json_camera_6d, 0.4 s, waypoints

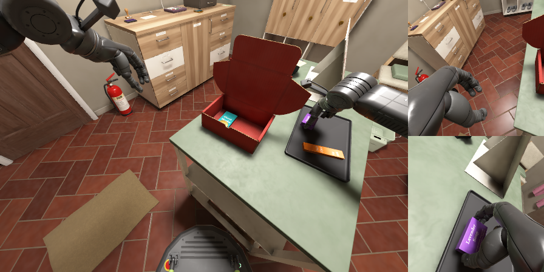R 440 -66 565, 0 62 78, 66 -59 47, 65, tips 15 7 124, 23 87 126, 6 87 125, -9 40 60, -21 40 54. L -191 -160 413, 26 59 76, 0 79 -62, 31, tips 15 -23 125, 24 -70 125, 6 -70 126, -10 -41 66, -21 -39 59. Base. Head 0 41. Camera 443, 0 -62 -78
{"right": {"position": [0.440, -0.066, 0.565], "rotation": [-0.752, -0.519, 0.407, 0.659, -0.589, 0.468], "gripper": 0.065, "thumb": [0.015, 0.007, 0.124], "index": [0.023, 0.087, 0.126], "middle": [0.006, 0.087, 0.125], "ring": [-0.009, 0.040, 0.060], "little": [-0.021, 0.040, 0.054]}, "left": {"position": [-0.191, -0.160, 0.413], "rotation": [0.965, -0.164, -0.207, 0.002, 0.787, -0.617], "gripper": 0.031, "thumb": [0.015, -0.023, 0.125], "index": [0.024, -0.070, 0.125], "middle": [0.006, -0.070, 0.126], "ring": [-0.010, -0.041, 0.066], "little": [-0.021, -0.039, 0.059]}, "base": [0.000, 0.000, 0.000], "head": [0.005, 0.716]}

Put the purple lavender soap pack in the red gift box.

{"right": {"position": [0.440, -0.081, 0.546], "rotation": [-0.752, -0.518, 0.408, 0.659, -0.589, 0.468], "gripper": 0.051, "thumb": [0.016, 0.021, 0.124], "index": [0.023, 0.078, 0.125], "middle": [0.007, 0.080, 0.124], "ring": [-0.010, 0.041, 0.057], "little": [-0.021, 0.041, 0.052]}, "left": {"position": [-0.191, -0.160, 0.412], "rotation": [0.964, -0.165, -0.207, 0.002, 0.787, -0.617], "gripper": 0.032, "thumb": [0.015, -0.023, 0.125], "index": [0.024, -0.070, 0.125], "middle": [0.006, -0.070, 0.126], "ring": [-0.010, -0.041, 0.066], "little": [-0.021, -0.039, 0.060]}, "base": [0.000, 0.000, 0.000], "head": [0.003, 0.717]}
